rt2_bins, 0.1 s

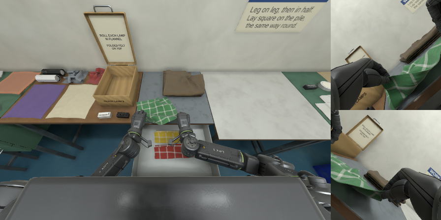R 438 -73 848, 65 6 -76, 75 7 65, 0, tips 8 36 105, 14 42 105, 1 41 107, -11 38 102, -24 40 92. L 434 118 844, 65 -7 -76, -75 8 -65, 1, tips 13 -47 102, 18 -59 105, 4 -62 105, -10 -57 102, -23 -59 92. Base. Head 0 56. Camera 123 0 1388, 56 0 -83, 0 -100 0

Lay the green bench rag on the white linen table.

0 129 125 135 127 133 126 255 128 128 128 128 128 128 128 128 128 128 128 128 128 128 128 129 127 134 129 132 130 254 128 128 128 128 128 128 128 128 128 128 128 128 128 128 128 128 128 128 128 128
